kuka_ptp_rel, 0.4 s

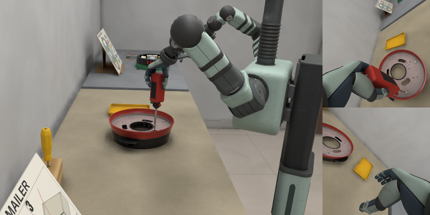R joints 151 67 69 119 80 -15 -50, 431 -287 278, 0 0 -100, 97 26 0, 70, tips 12 -2 104, 17 81 106, 3 81 105, -11 81 102. L joints 146 37 73 129 68 -9 -10, 417 104 253, 0 0 -100, -97 26 0, 37, tips 13 -13 104, 17 -61 105, 3 -63 105, -11 -56 102. Torso joints 678. Base. Camera -103 1272 611, 37 -87 -33, -91 -41 5

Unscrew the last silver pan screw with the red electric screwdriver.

L: PTP_REL {A1 -1.45, A2 -0.05, A3 -1.05, A4 0.74, A5 -0.84, A6 2.33, A7 0.24}
L: GRIP(22.0)
